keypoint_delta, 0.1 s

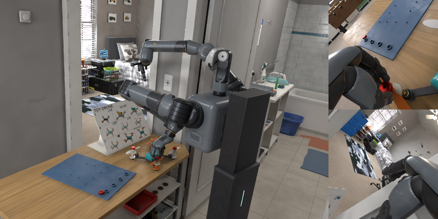R -108 357 1726, 11 90 41, -30 -37 88, 96, tips 17 -13 122, 29 106 123, 6 107 125, -18 107 121. L 24 740 1349, -1 100 1, 78 0 62, 17, tips 17 -30 123, 25 -64 125, 6 -63 124, -14 -43 56. Base. Camera 828, 3 32 95, 100 -8 0

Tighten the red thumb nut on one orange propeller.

R500500500t500500500i500500500m500500500r500500500 L500500500492501482507500519t501487496i499508498m500506498r500500500 B500500500
